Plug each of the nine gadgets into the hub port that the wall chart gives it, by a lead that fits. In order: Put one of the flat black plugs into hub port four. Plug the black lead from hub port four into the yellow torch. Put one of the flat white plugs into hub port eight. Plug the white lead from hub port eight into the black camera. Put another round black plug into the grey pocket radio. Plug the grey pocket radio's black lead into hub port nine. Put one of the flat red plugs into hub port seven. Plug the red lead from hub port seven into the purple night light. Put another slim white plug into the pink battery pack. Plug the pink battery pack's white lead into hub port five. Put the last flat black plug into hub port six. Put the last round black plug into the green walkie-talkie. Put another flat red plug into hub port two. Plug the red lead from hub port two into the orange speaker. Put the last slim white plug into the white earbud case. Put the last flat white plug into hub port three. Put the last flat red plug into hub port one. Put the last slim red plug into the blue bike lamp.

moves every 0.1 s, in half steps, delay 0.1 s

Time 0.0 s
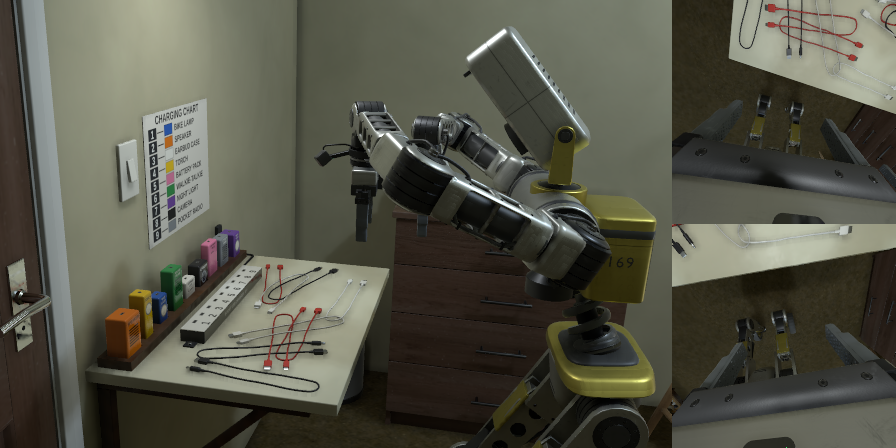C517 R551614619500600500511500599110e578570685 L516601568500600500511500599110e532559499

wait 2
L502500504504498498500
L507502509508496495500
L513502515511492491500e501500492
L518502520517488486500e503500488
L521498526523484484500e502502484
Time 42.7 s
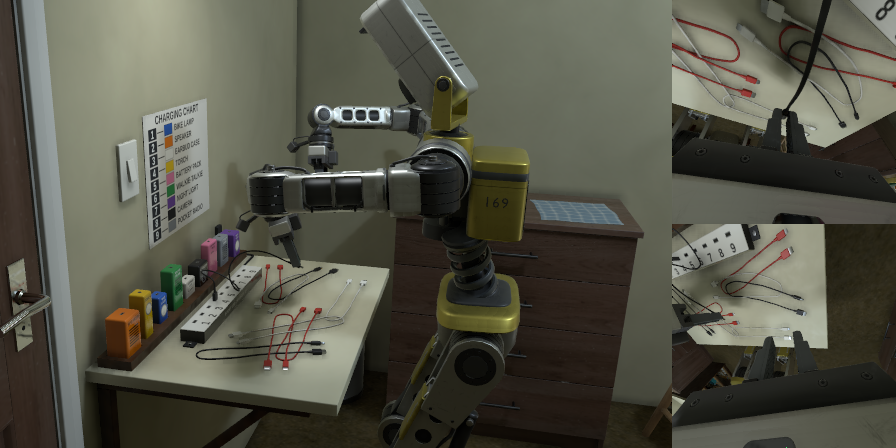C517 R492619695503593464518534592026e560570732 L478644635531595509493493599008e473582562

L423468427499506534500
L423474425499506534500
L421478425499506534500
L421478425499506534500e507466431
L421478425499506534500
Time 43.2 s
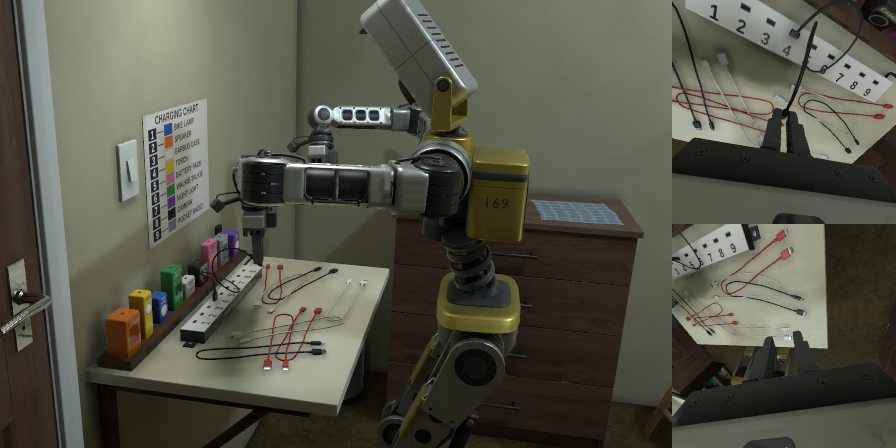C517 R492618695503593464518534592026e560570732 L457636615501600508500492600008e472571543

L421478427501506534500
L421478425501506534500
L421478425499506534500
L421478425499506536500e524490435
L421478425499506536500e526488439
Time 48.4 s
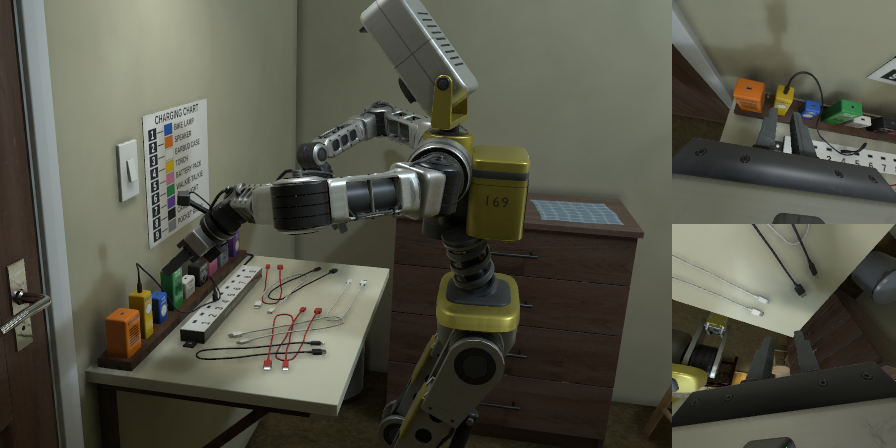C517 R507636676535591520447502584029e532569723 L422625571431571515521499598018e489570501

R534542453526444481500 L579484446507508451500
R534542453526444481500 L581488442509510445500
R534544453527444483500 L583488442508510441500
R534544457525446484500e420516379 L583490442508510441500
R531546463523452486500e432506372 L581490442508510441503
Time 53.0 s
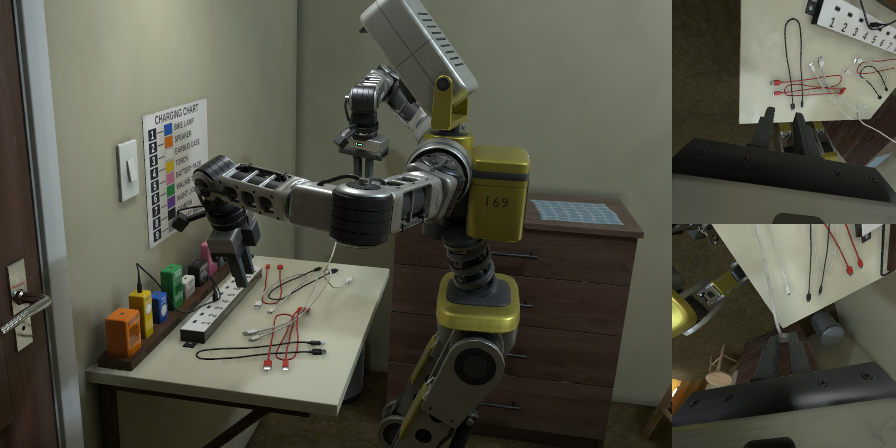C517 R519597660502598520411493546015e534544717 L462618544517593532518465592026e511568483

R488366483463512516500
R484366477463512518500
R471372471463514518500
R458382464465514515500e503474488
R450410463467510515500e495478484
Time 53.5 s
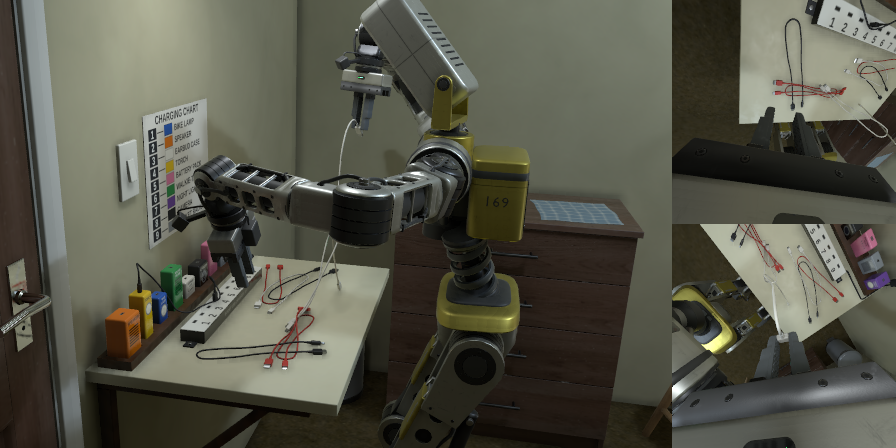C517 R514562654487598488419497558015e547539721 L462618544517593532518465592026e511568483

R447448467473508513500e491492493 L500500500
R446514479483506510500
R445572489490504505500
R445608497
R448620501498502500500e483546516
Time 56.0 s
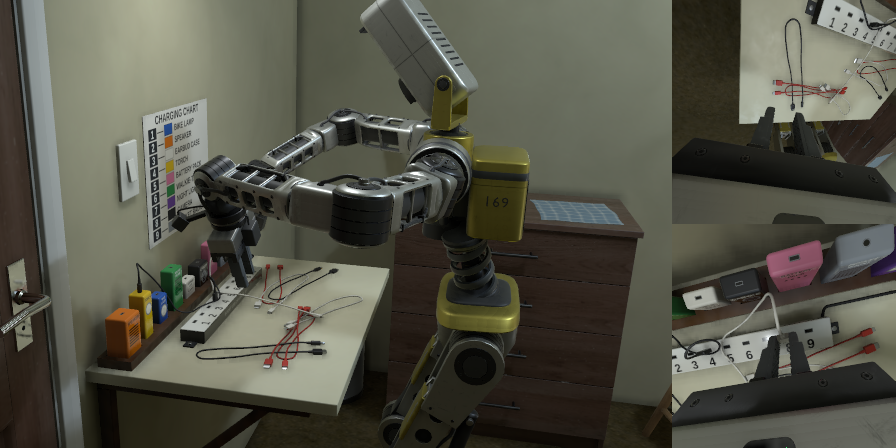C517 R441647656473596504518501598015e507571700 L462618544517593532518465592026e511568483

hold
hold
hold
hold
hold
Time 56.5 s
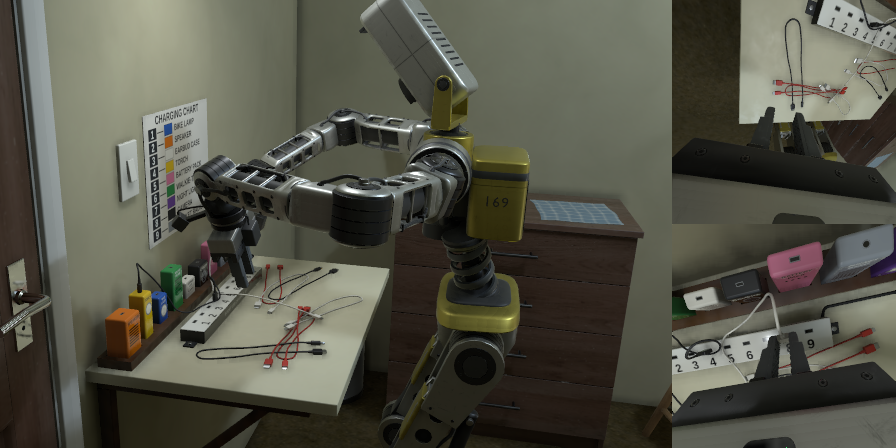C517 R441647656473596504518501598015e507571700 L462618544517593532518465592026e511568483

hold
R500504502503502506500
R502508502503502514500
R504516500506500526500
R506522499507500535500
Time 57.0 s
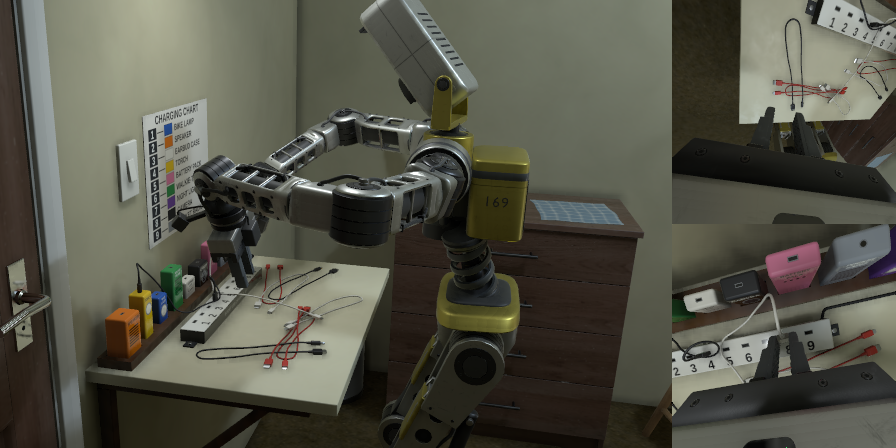C517 R441648657466594506519500598015e507571701 L462618544517593532518465592026e511568483

R508524499508500541500
R508522499508500541500
R506518497505500532500
R502510498504500520500
R500504500501500510500
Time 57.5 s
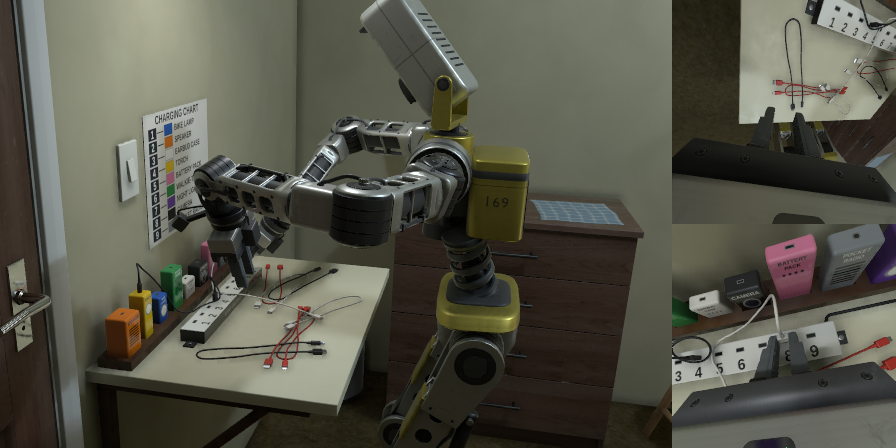C517 R443654656439578512519501598015e510577704 L462618544517593532518465592026e511568483

R500502500500500504500
R500500500e498494498
hold
hold
hold
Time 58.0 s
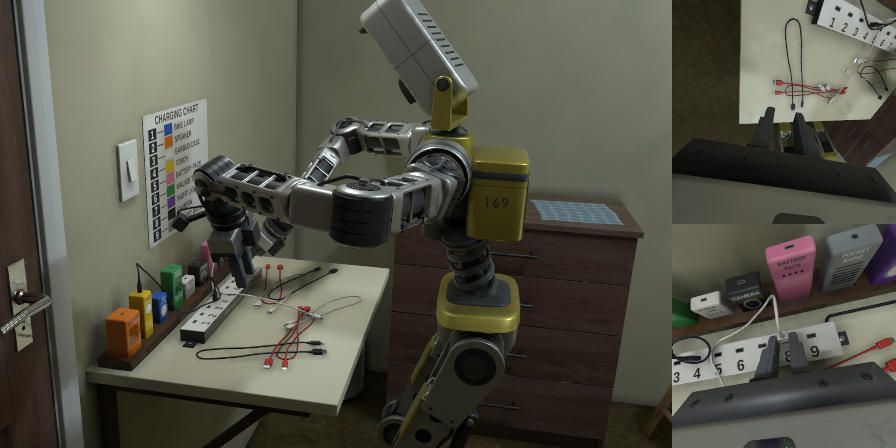C517 R443654656436576512519501598015e510578704 L462618544517593532518465592026e511568483

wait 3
R500504500
R500510500
R500512500
R500512500
R500514500
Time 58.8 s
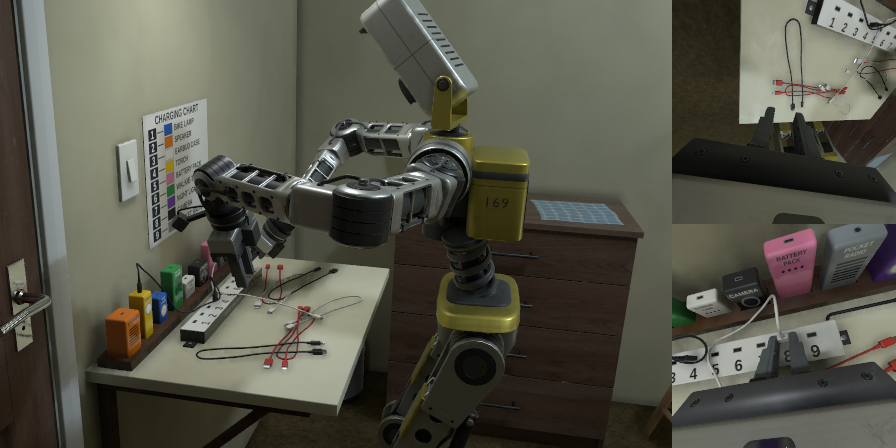C517 R443656656436576512519500598015e510579704 L462618544517593532518465592026e511568483

R502520500
R504526500
R504530500
R506530499
R506524499
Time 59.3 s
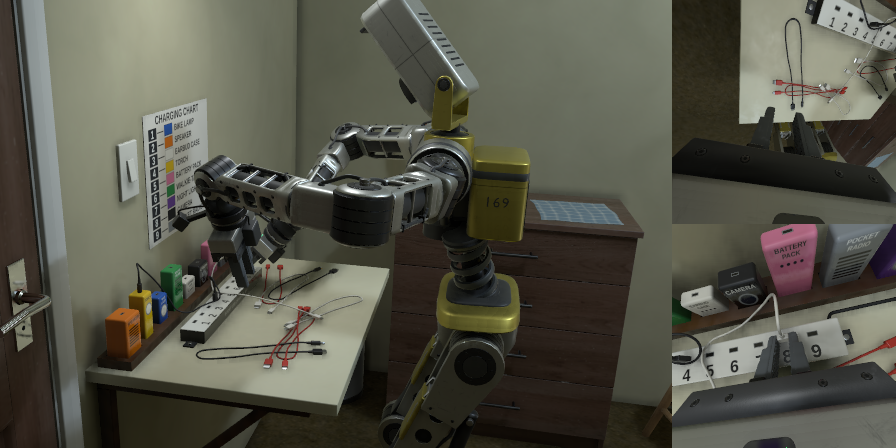C517 R443658656435575513519500598015e510582704 L463618544516593532518465592026e511568483

R506526499
R506524499
R504512500
R500500500
R500498500
R500496500
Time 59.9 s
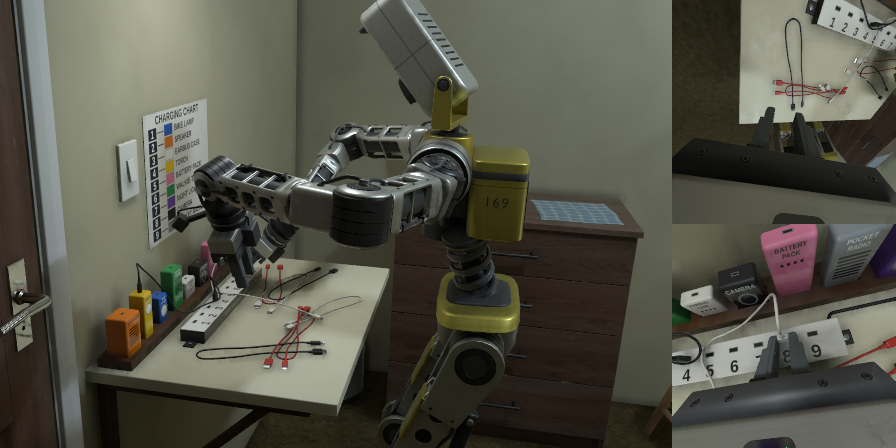C517 R443658656436575513519500598015e510581704 L462618544517593532518465592026e511568483

Re498490498
hold
hold
hold
R500498500500500500510
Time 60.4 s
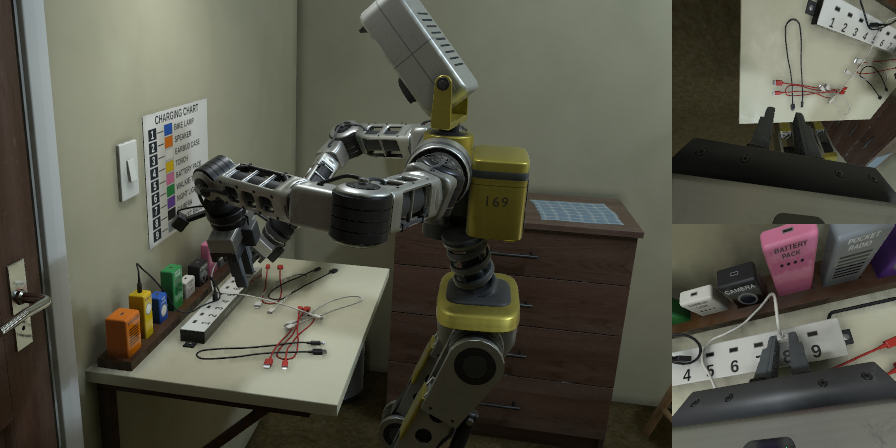C517 R443658656437576512519500598015e510580703 L462618544517593532518465592026e511568483

hold
R502498500
hold
R502500500
R506494499
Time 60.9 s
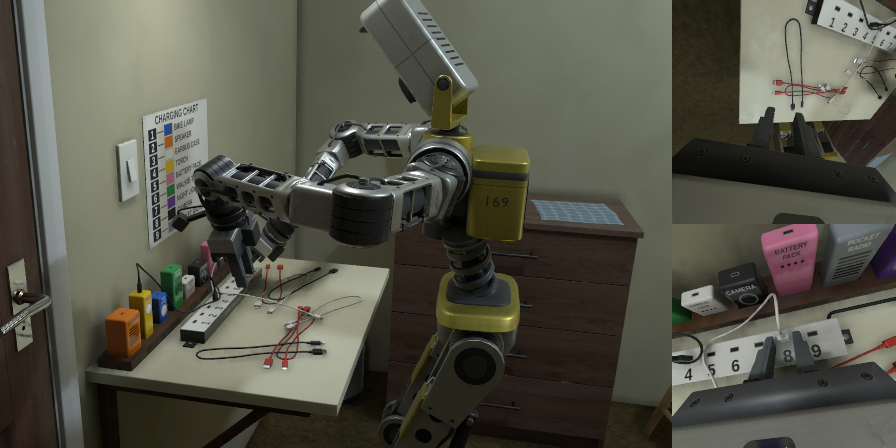C517 R443658656436576512519501598025e510580704 L462618544517593532518465592026e511568483

R514484499
R526472496
R539460490
R555452487
R565452484500502496500e512470517
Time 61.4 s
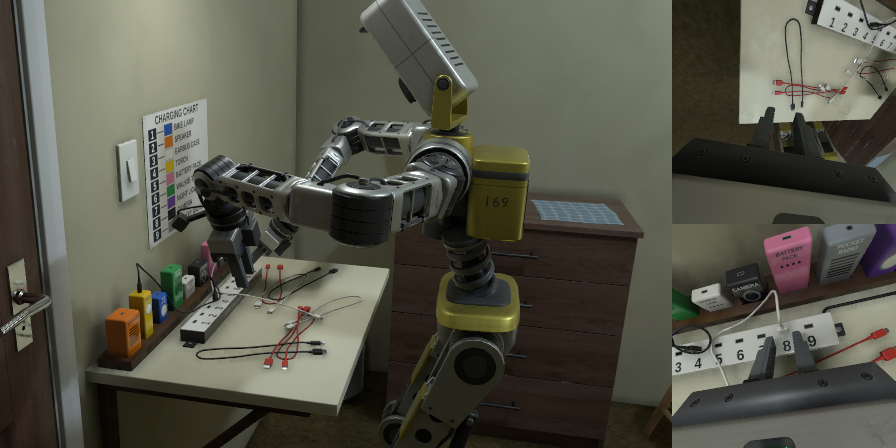C517 R448652655436576512519501598025e511577706 L462618544517593532518465592026e511568483

R564460476495504484500e505466506 Le500504500
R557474466487508471500e498470496
R548488457482510456500
R543498450477512446500
R539500446475514444500
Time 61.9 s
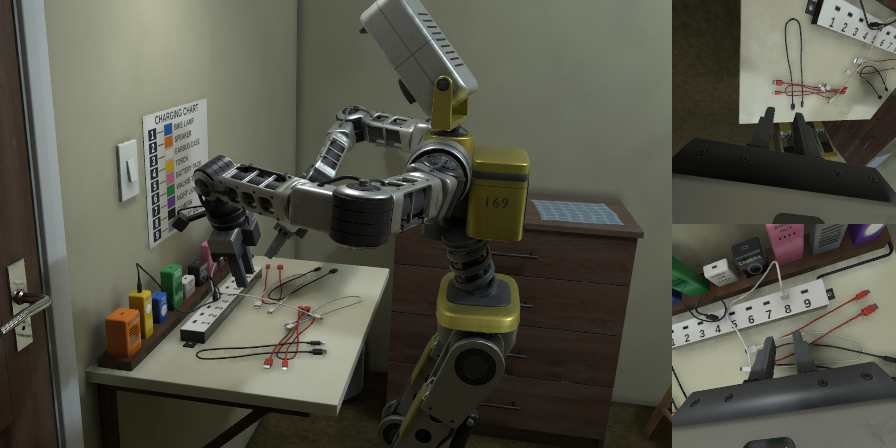C517 R464643648453588508524504597025e512570707 L462618544517593532518465592026e511568483

R539502444474514442500
R537504444474514442500
R539510446474514442500
R539516448474514442500
R537522450474514442500e481546468
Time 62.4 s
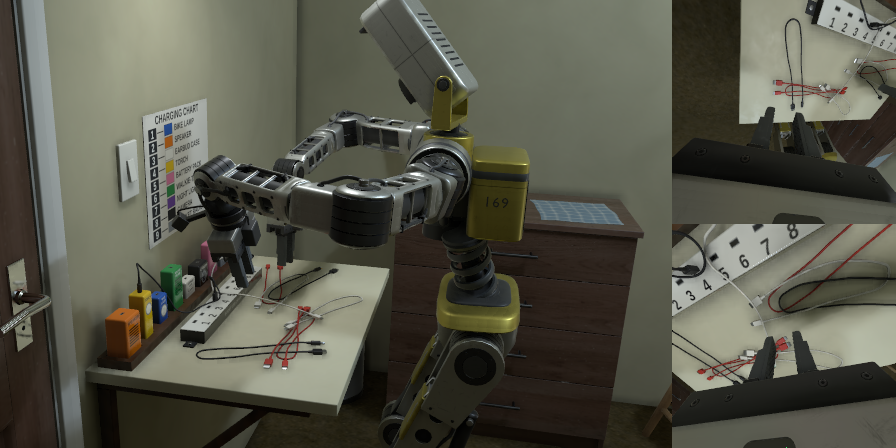C517 R474644633503599489540509591025e507574701 L462618544517593532518465592026e511568483

R537524450474514442500
R537526450474514442500
R536528452475512446500
R532532457478512454500
R527540465485508467500
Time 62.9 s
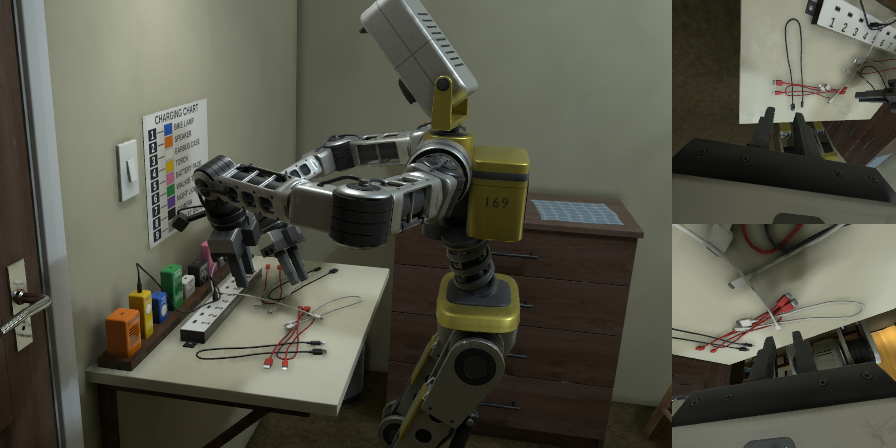C517 R484651620549579464555503583025e504589692 L462618544517593532518465592026e511568483

R522546478492504481500
R515540487497502490500
R507530493
R504516498
R502506500500500502500
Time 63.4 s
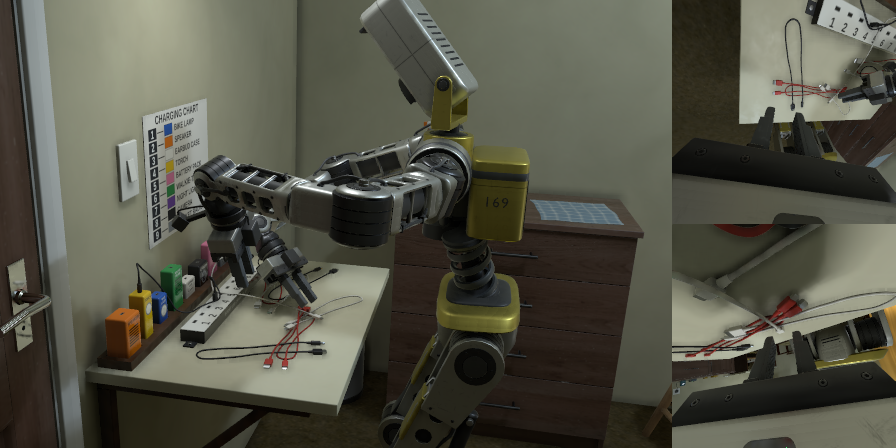C517 R489660614561566456559500581025e505600686 L462618544517593532518465592026e511568483

hold
R500500502
hold
hold
hold
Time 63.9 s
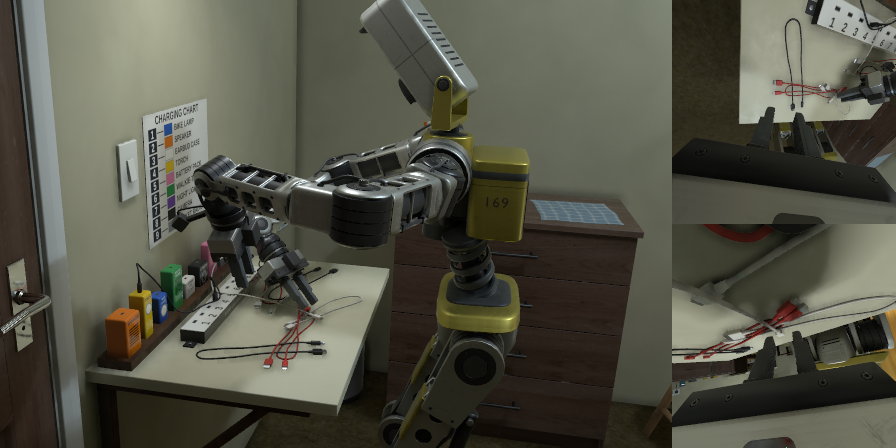C517 R490661615560567456559500581025e505600687 L462618544517593532518465592026e511568483

R499502494500498500500
R503504490500494500497
R510508483500492500500
R516514478500492500497e492502479
R516518480500494500500
R515518487
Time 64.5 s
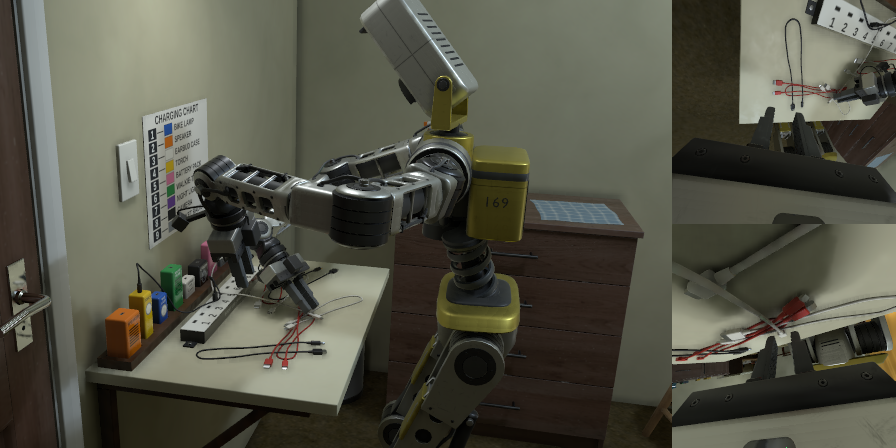C517 R491663611562567459555500584020e504601683 L462618544517593532518465592026e511568483

R511516493
R506512497
hold
hold
R502506500500500500490
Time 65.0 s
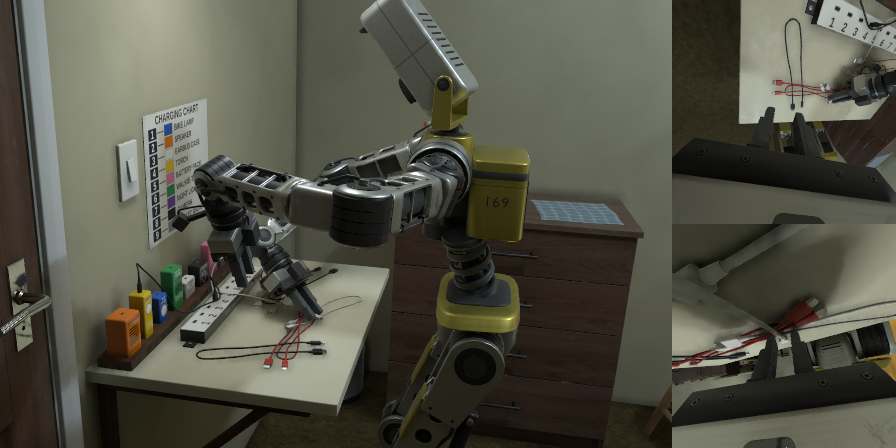C517 R493666609563567460554500584020e504602682 L462618544517593532518465592026e511568483

R502506500500500500490
R502506500502500500492
R502504500502500500494
R502504500500500500494
R502504500500500500494
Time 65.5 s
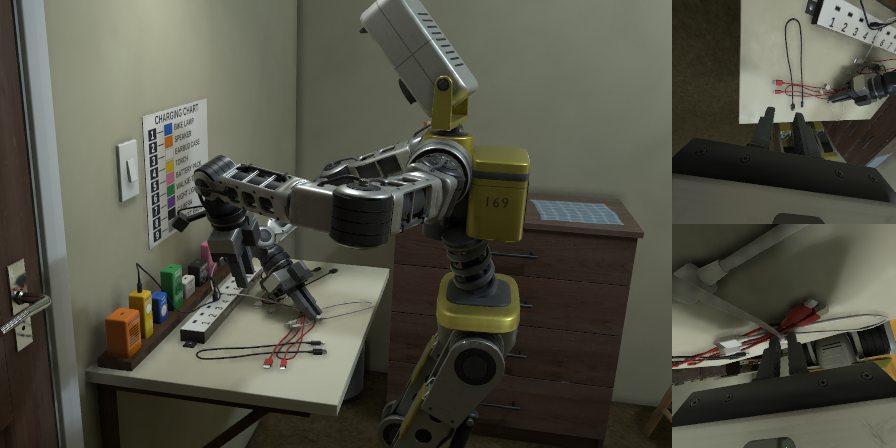C517 R494666609563567460554500584011e504603681 L462618544517593532518465592026e511568483

hold
hold
hold
hold
hold
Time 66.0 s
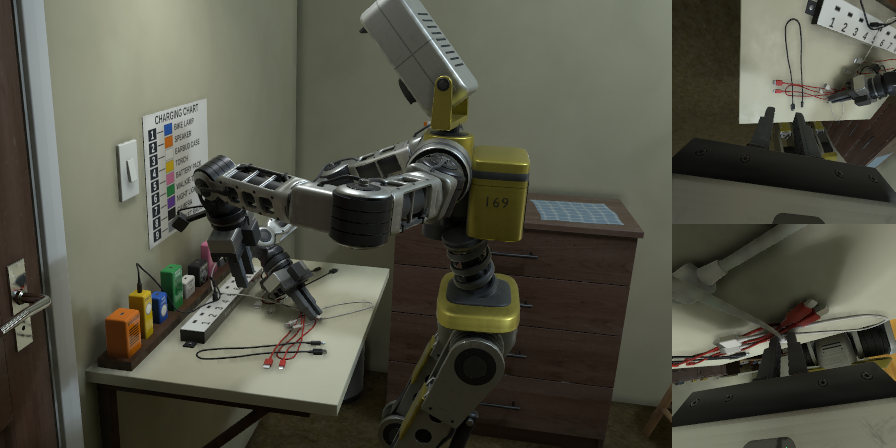C517 R494666609563566460554500584011e504603681 L462618544517593532518465592026e511568483

hold
hold
R502496502
R498484502502500502500
R487464507503498506500
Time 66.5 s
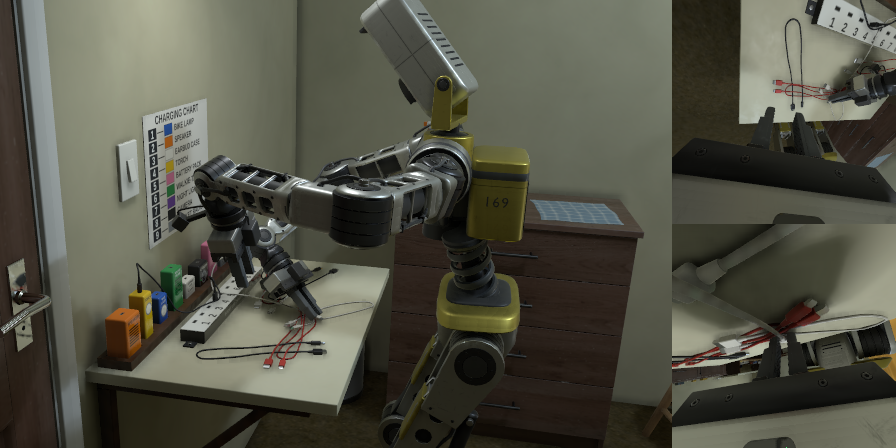C517 R494665609563566460554500584011e504603682 L462618544517593532518465592026e511568483

R471446517505496512500
R451438529508492519500
R433436537510490525500
R426434543513490529500e484430505
R424438545513488531500e486432501
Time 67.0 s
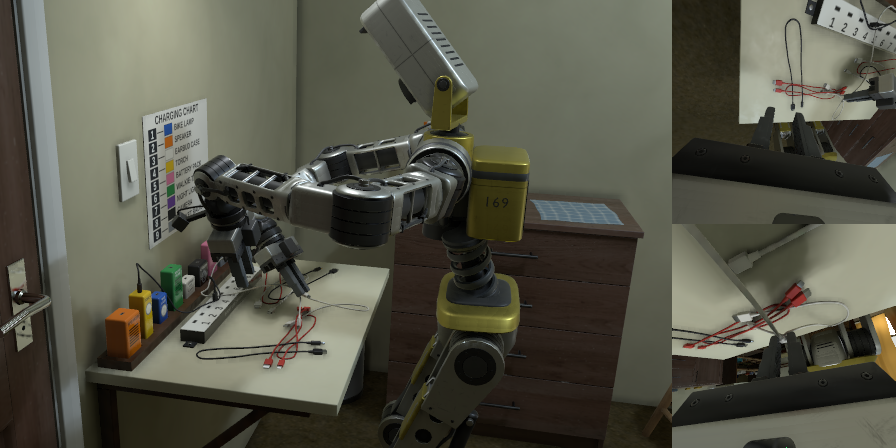C517 R484652615555577467549502587011e501592685 L462618544517593532518465592026e511568483

R420446546513488531500e490440497
R416458548513488531500
R410470551513490531500
R408478551513490531500
R407482553513488531500
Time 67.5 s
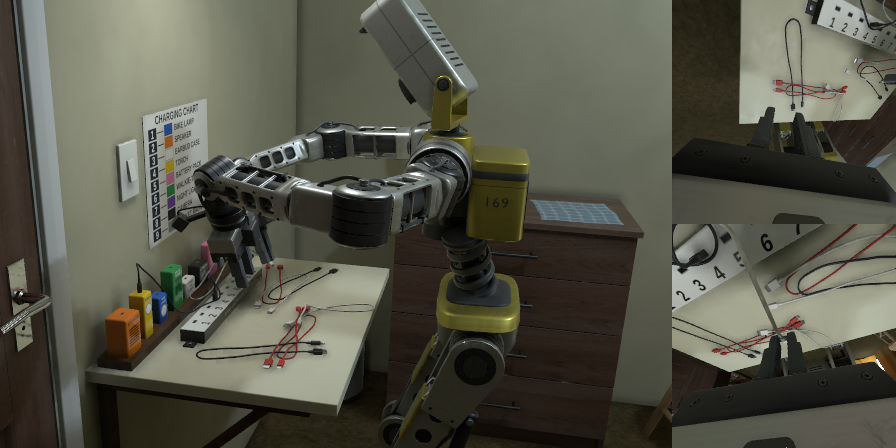C517 R462639628533592481539504592011e498578684 L462618544517593532518465592026e511568483

R407484553513488531500e494476482
R407486553513490533500e494476482
R407486553513490533500e494482480
R410488549513490531500e496490478
R414494542513490531500
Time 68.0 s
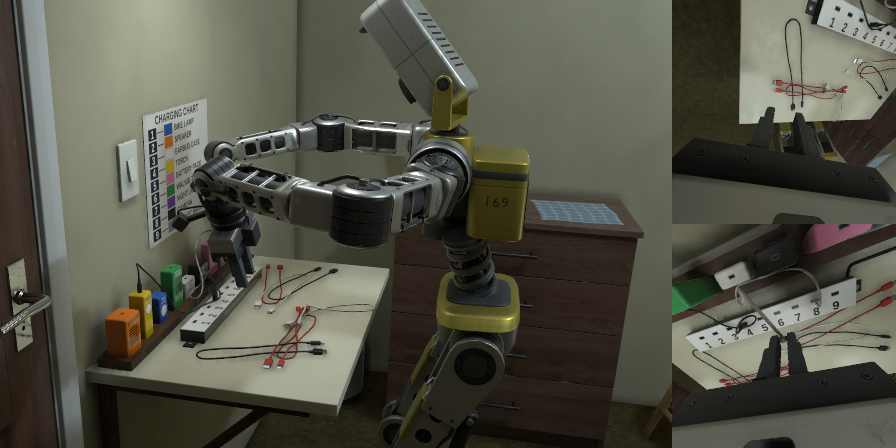C517 R437635642507600495529503596011e497572678 L462618544517593532518465592026e511568483

R423506531513490531500
R434514522511490529500
R453516511508492521500
R468512505505494516500
hold
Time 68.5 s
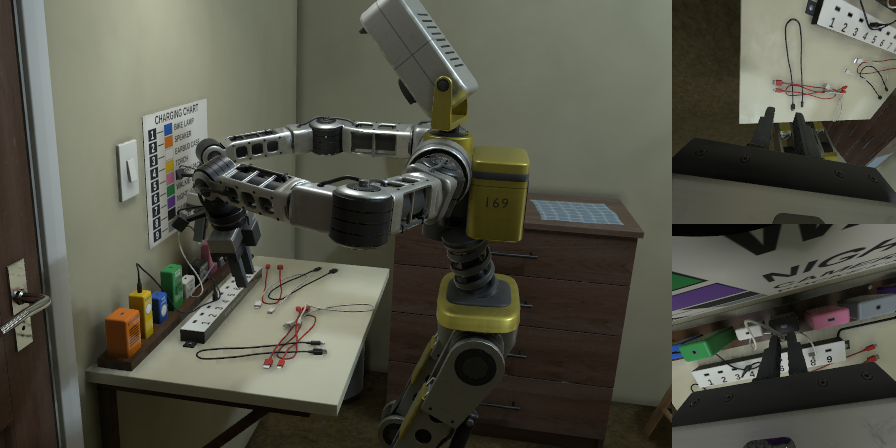C517 R419636650483598504520499598011e495573673 L462618544517593532518465592026e511569483

R496502500
hold
R500502500
hold
hold
hold
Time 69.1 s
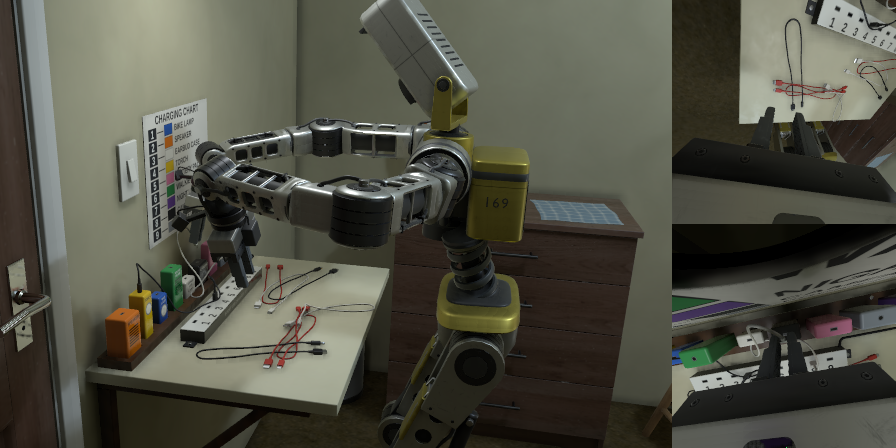C517 R417636650479598505519499598011e495574673 L462618544517593532518465592026e511569483

hold
R500506502
R502514504
R503526510
R503534512500502502500
R503534510
R503528508
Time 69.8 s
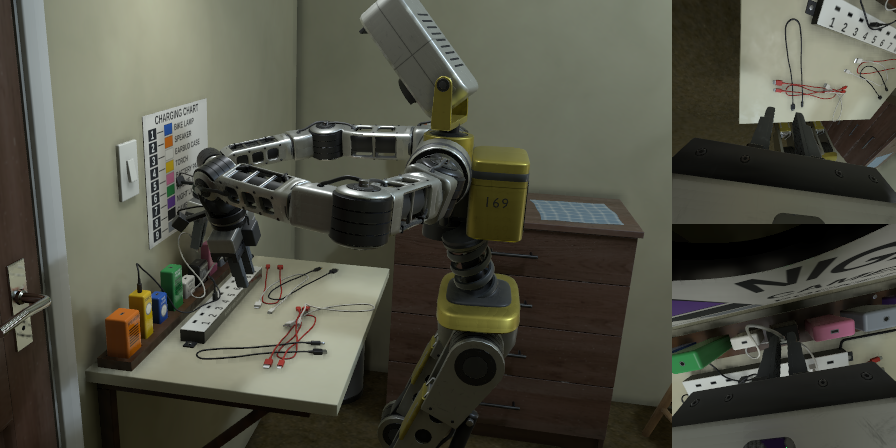C517 R417641651479598505519499598011e495576674 L462618544517593532518465592026e511569483

R500520504
R500512502
hold
hold
hold
